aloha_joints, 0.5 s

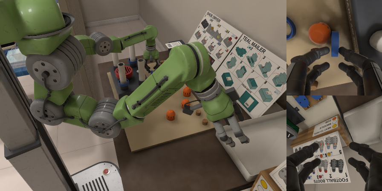R joints 39 -23 87 76 131 133 41, 448 -491 370, 44 -36 -82, 62 78 -1, 60, tips 18 -38 147, 18 38 147, -18 38 147, -18 -38 147. L joints 8 22 41 26 30 -105 -6, 620 292 71, 3 6 -100, -86 50 0, 16, tips 19 15 147, 18 -17 147, -18 -17 147, -18 17 147. Torso joints 727. Base. Camera 64 -731 839, 33 69 -65, 88 -47 -6
[0.148, 0.390, 0.718, 0.447, 0.518, -1.824, -0.098, 0.13, 0.019, 0.015, 0.147, 0.018, -0.017, 0.147, -0.018, -0.017, 0.147, -0.018, 0.017, 0.147, 0.675, -0.403, 1.522, 1.321, 2.283, 2.321, 0.712, 0.48, 0.018, -0.038, 0.147, 0.018, 0.038, 0.147, -0.018, 0.038, 0.147, -0.018, -0.038, 0.147, 0.727, 0.000, 0.000, 0.000]

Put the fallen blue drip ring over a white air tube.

[0.148, 0.389, 0.715, 0.448, 0.515, -1.818, -0.100, 0.07, 0.019, 0.011, 0.147, 0.018, -0.014, 0.147, -0.018, -0.007, 0.147, -0.018, 0.008, 0.147, 0.675, -0.403, 1.523, 1.322, 2.283, 2.321, 0.712, 0.48, 0.018, -0.038, 0.147, 0.018, 0.038, 0.147, -0.018, 0.038, 0.147, -0.018, -0.038, 0.147, 0.727, 0.000, 0.000, 0.000]
